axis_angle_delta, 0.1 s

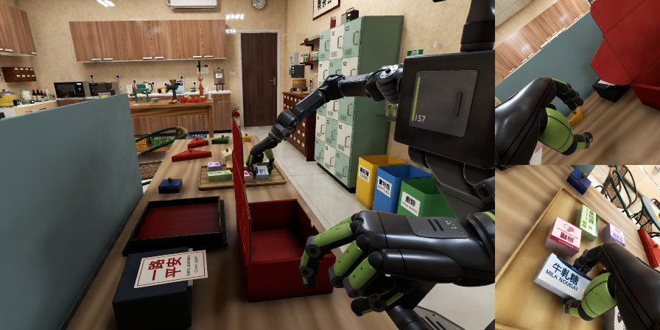R 430 -433 819, 1 0 -100, 98 -20 1, 42, tips 15 15 124, 24 72 125, 6 72 125, -10 40 65, -21 39 59. L 552 346 959, 46 -26 -85, -75 39 -53, 46, tips 15 -16 124, 24 -77 125, 7 -78 125, -10 -40 66, -21 -39 60. Base. Camera 698 572 1187, -20 -93 -31, -98 22 -3

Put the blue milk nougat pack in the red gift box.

right position: -0.1 0.1 0.3; rotation: -0.25 0.95 0.18 0.2; gripper: 2.6; thumb: 0.1 1.1 -0.1; index: -0.1 -0.4 -0.1; middle: 0.0 -0.4 -0.1; ring: 0.0 0.0 -0.2; little: 0.1 0.0 -0.3
left position: 0.0 0.0 0.0; thumb: 0.0 0.0 0.0; index: 0.0 -0.1 0.0; middle: 0.0 0.0 0.0; ring: 0.0 0.0 0.0; little: 0.0 0.0 -0.1
base: 0.0 0.0 0.0
